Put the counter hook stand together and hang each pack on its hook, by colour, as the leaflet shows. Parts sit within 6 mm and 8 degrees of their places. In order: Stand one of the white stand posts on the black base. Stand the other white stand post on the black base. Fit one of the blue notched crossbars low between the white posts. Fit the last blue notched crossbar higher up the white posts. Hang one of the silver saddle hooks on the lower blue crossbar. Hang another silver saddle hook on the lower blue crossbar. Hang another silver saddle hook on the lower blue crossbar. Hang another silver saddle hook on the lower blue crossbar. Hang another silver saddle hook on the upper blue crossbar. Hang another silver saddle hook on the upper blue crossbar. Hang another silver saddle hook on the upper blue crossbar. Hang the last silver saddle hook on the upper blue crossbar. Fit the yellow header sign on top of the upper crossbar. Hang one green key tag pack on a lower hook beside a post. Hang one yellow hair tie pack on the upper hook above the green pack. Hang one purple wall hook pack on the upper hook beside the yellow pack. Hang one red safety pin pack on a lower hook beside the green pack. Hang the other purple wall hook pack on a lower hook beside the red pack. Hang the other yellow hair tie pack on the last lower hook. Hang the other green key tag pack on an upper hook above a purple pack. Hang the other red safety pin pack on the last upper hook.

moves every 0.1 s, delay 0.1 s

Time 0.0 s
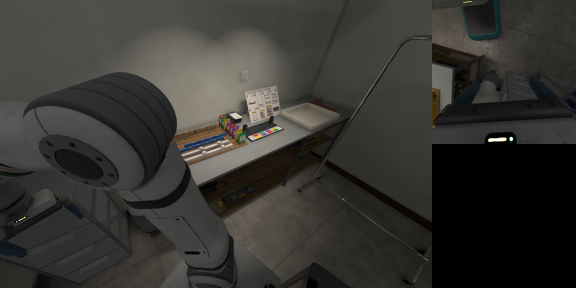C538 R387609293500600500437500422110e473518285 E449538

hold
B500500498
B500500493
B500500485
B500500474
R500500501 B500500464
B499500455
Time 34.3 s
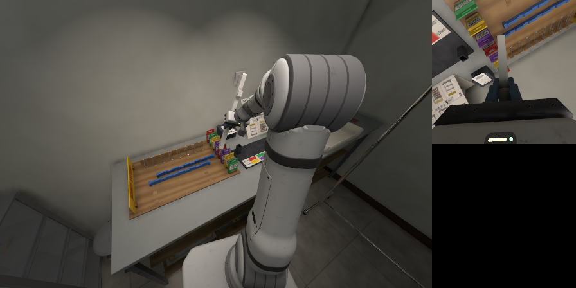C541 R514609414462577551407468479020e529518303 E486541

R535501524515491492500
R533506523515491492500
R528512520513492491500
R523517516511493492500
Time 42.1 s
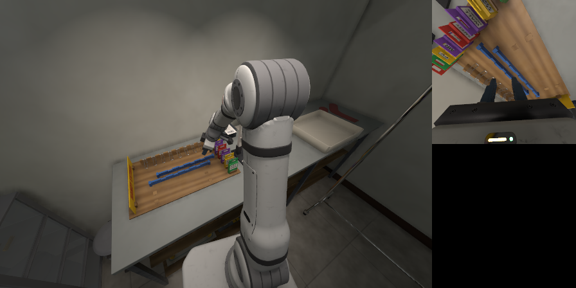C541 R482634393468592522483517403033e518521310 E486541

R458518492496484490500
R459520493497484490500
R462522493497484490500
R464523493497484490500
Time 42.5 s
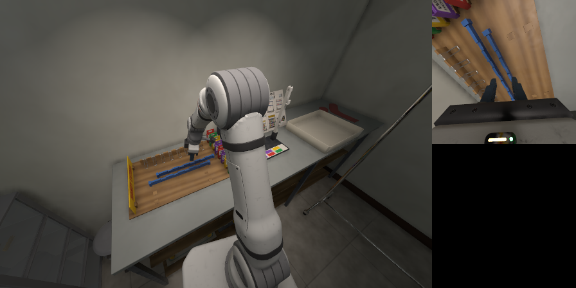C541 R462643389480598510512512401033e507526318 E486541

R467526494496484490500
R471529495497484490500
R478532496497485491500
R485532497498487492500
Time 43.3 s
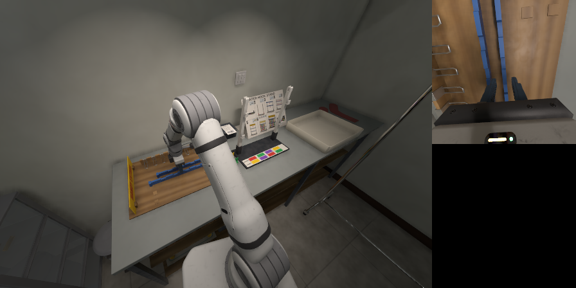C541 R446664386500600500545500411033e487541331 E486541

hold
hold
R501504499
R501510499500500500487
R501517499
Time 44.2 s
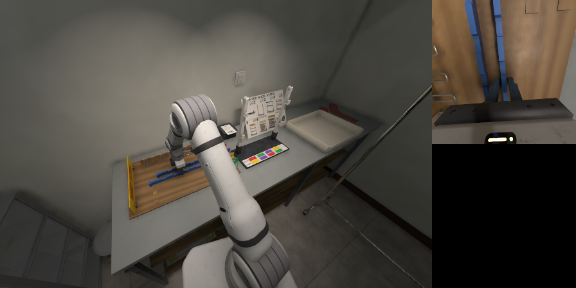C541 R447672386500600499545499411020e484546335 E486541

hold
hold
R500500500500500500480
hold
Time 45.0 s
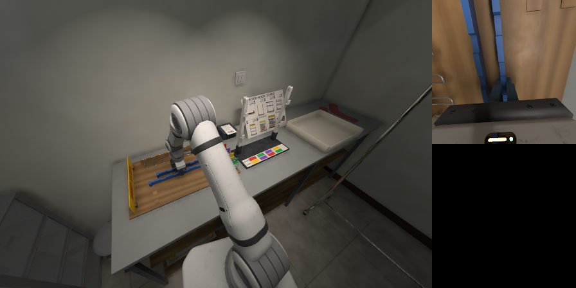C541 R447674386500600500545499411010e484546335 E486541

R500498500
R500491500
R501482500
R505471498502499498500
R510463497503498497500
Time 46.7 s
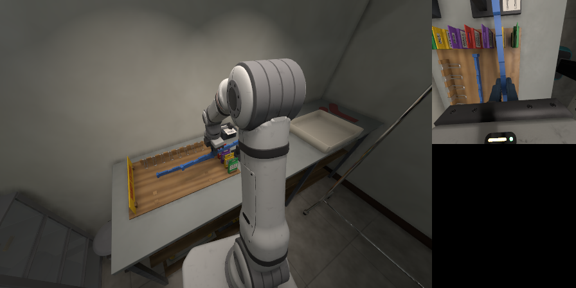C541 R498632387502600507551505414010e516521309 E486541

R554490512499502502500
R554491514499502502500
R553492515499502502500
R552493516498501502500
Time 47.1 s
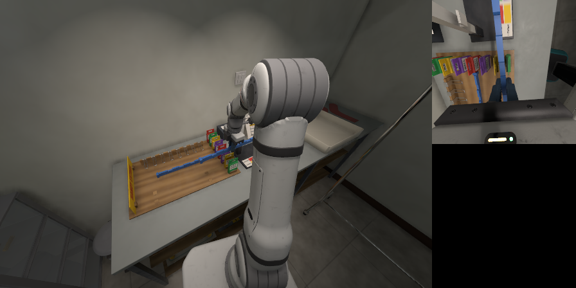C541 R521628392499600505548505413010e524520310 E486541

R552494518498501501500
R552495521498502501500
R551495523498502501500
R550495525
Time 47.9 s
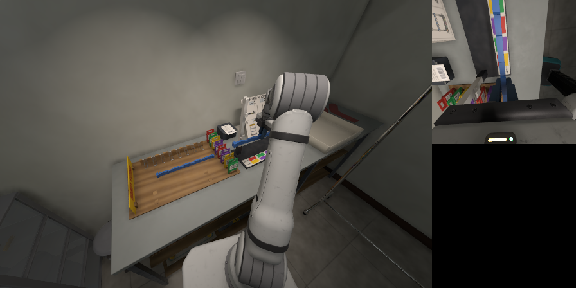C541 R562624413495600500545502411010e541530327 E486541

R535497542499499498500
R528500546500499497500
R514504545500499496500
R502509539500499497500
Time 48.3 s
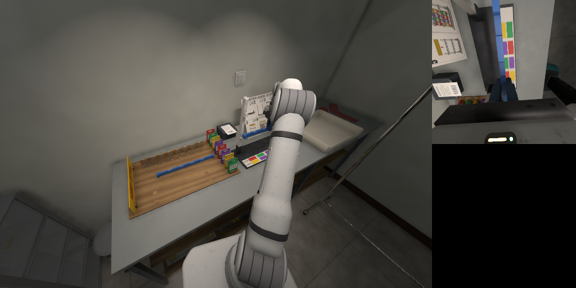C541 R576624431498600499546500411010e549544343 E486541

R495509528501499498500
R494508517
R495503508
hold
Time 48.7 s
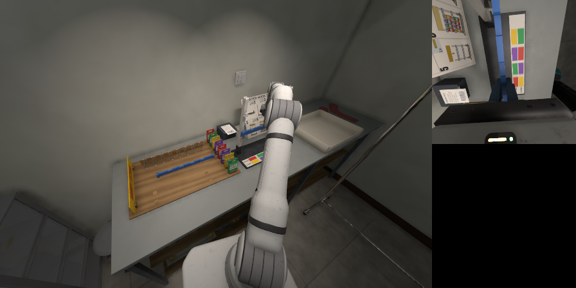C541 R574628441500600499547499412010e550555353 E486541

hold
hold
hold
R499499501
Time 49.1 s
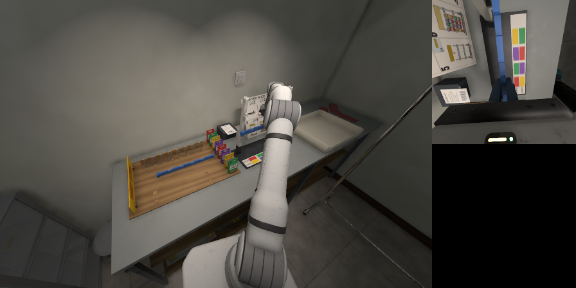C541 R574628442500600499547499412010e549556353 E486541

R498499503
R497500505
R497501505
R497501505
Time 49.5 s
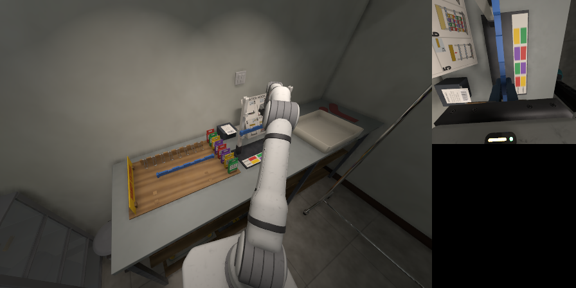C541 R573628443500600499547499412010e549557354 E486541

R498501504
R498503503
R499504501
R500505500
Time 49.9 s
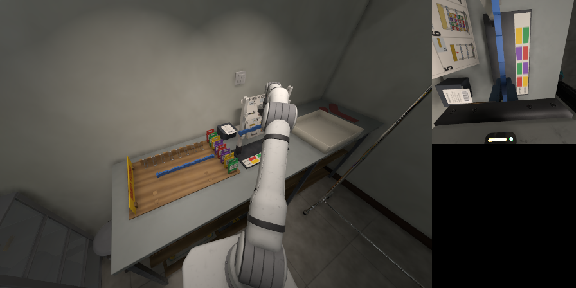C541 R572629445500600499547499412010e549559356 E486541

R500505500
R500505500
R500505500
R500505499
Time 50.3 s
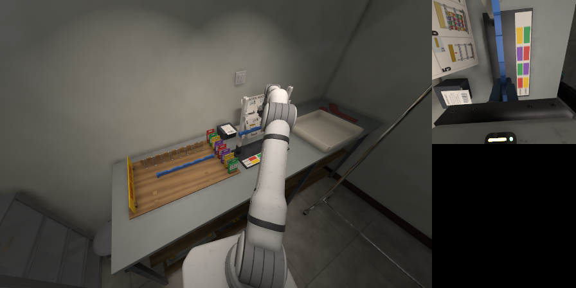C541 R572631445500600499547499412010e549560356 E486541

R500506499
R500505500
R500505500
R500505500
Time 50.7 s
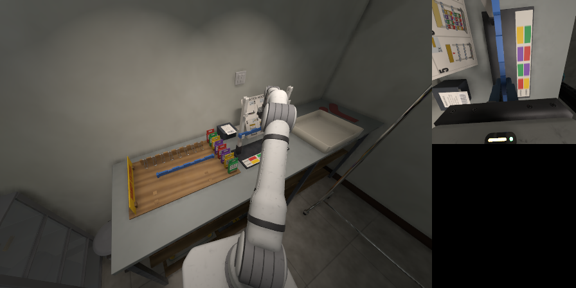C541 R572634445500600499547499412010e549560356 E486541

R500503499
hold
hold
R500501500500500500516
hold
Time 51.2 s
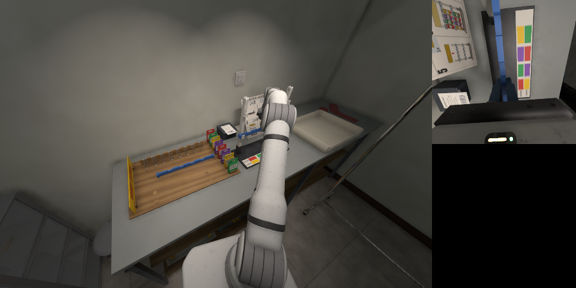C541 R572635445500600499547499412010e549560357 E486541

hold
hold
hold
hold
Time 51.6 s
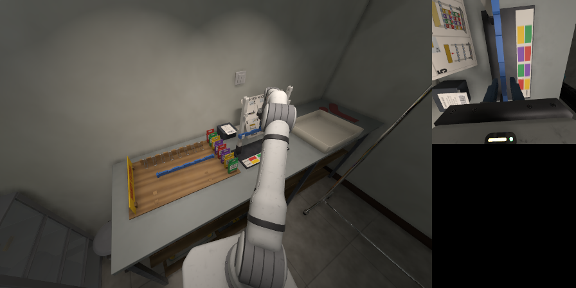C541 R572635445500600499547499412026e549560357 E486541

hold
R500494500
R500486499
R499476498
R498470495501500501508
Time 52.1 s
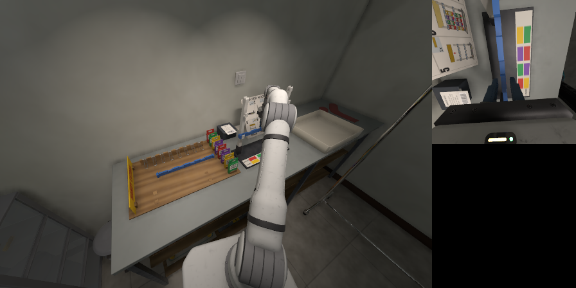C541 R572633445500600499547499412026e549560356 E486541

R494470485502500502500
R489473472503501503500
R483479461504501505500
R479485456505501506500
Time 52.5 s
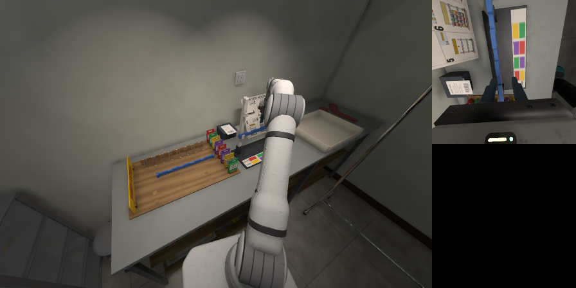C541 R569621439498600502547503412034e547549348 E486541

R477492454505501505500
R474496454504502504500
R469502456504502504500
R465507460503501502500
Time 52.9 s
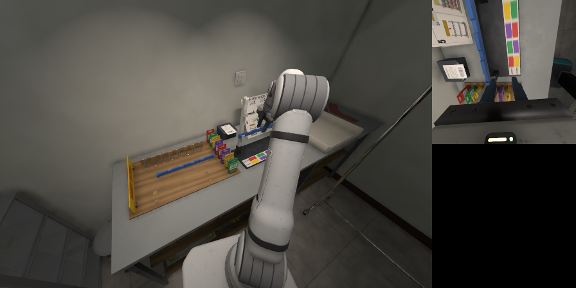C541 R558617418490599510544514411034e542531329 E486541

R460511466502501500500
R456514474501501497500
R453516482501501495500
R451517489501501493500
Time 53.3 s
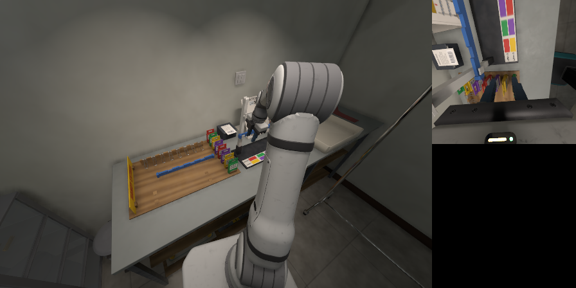C541 R544621405491599514543516411034e534523315 E486541

R450517494500501492500
R450517498500501491500
R449516500500501491500
R449516500501500491500
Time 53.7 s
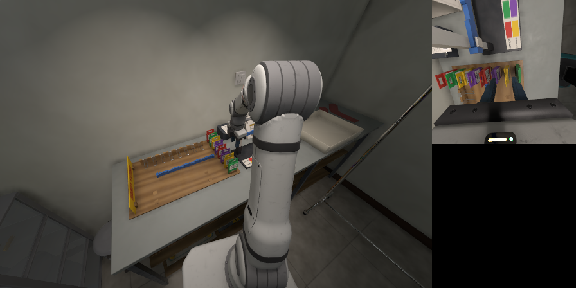C541 R521629402505599515543512411034e525522314 E486541

R449515501501500491500
R450515502501501491500
R449515502501501491500
R449516501501500491500
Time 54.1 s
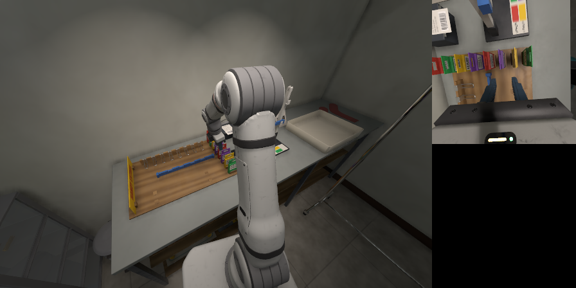C541 R500636402518597516544507410034e514525319 E486541

R449516500502500491500
R450516500502500491500
R451517499502500491500
R451519498502500492500
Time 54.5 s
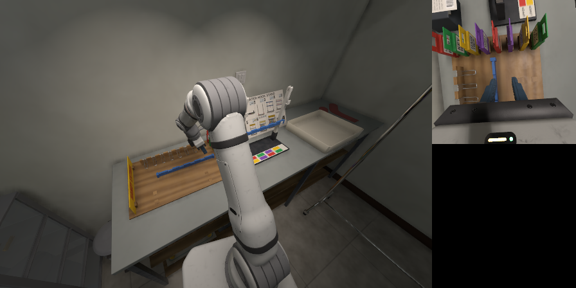C541 R478642402532593519545503411034e500532326 E486541

R452522498502500492500
R454525497502500492500
R462529497502500494500
R472532497502500496500
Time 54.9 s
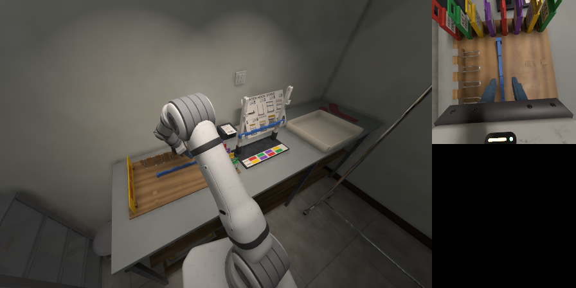C541 R459652401542588521545500411034e483543331 E486541

R485528499501500498500
R494522499
R499512500
hold
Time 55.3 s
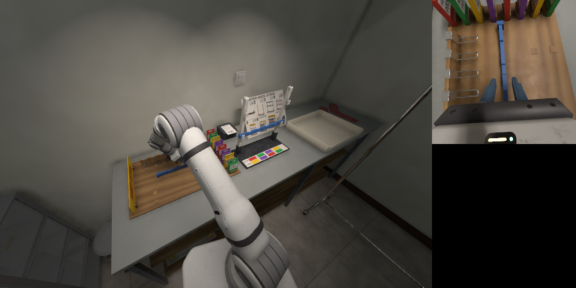C541 R453663400545586522544500410034e475552334 E486541

hold
R501504500
R501510500499500500486
R501516500
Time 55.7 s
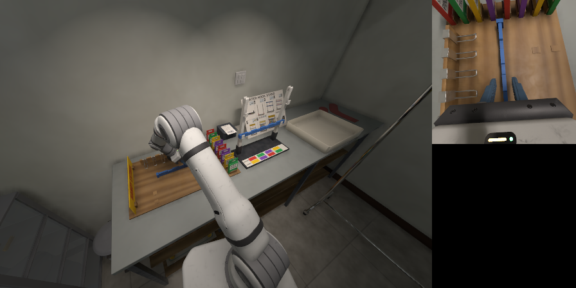C541 R453665401545587522545500410034e474553335 E486541

R500519500
R500516500
R500511500
hold
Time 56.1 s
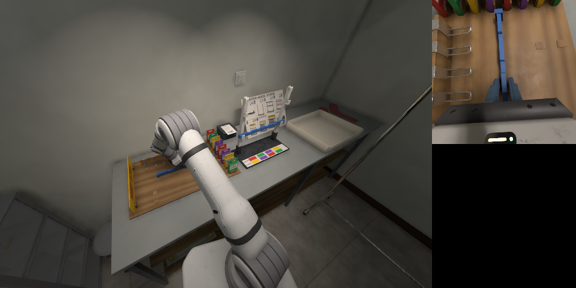C541 R453671401545587521544499410020e473557337 E486541

hold
hold
R500500500500500500480
hold
hold
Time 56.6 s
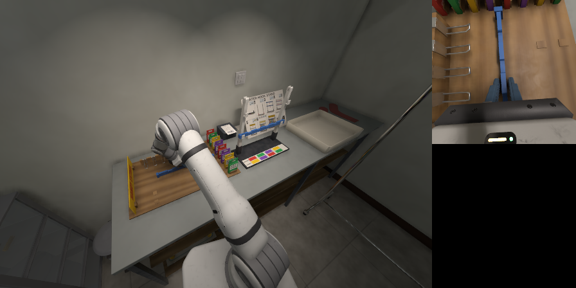C541 R453672401545587521545499410020e472558338 E486541

hold
hold
hold
R500495500
R500487500
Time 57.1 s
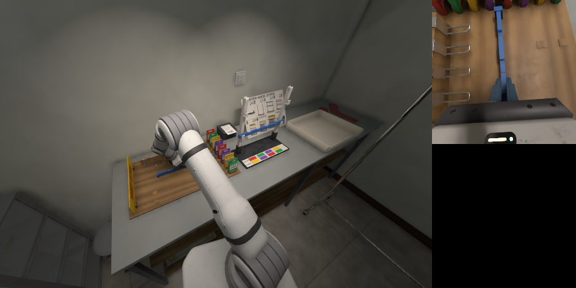C541 R453672401545587521545499410010e472558338 E486541

R499479498
R497473496
R496465493501500499500
R499455489502500499500
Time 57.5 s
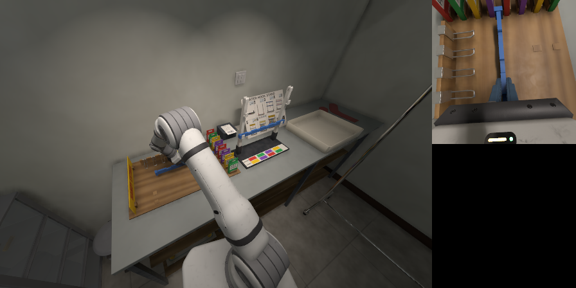C541 R453665400545587522545499411010e474553335 E486541

R506448486
R516447486501500500500
R525450488501500500500
R533453491501501500500
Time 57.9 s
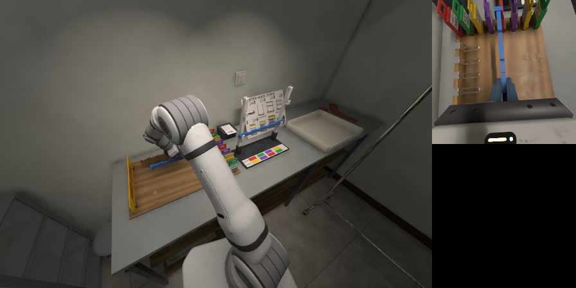C541 R455645395545586524545501411010e481541326 E486541

R538456493
R541460495
R544463497500500501500
R546465499
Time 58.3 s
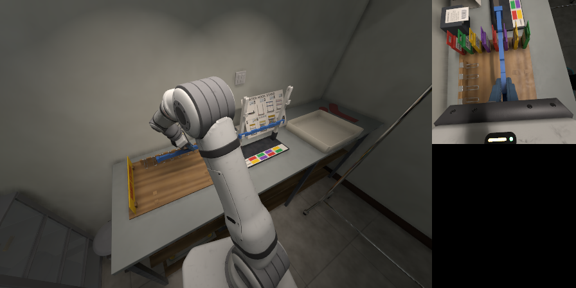C541 R470627392545586524544502410010e494529316 E486541

R548467501
R549469502500501500500
R550471504
R551473505500500500500
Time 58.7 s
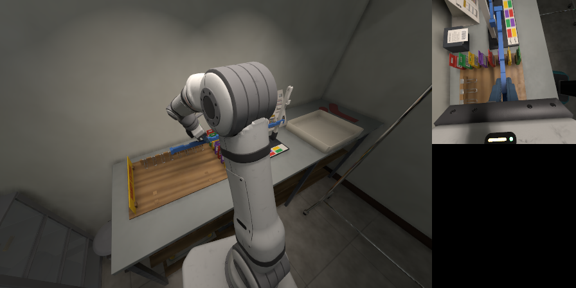C541 R490613392543587524544503410010e508521307 E486541

R551475507
R552476509500500500500
R553477511499500501500
R553478512
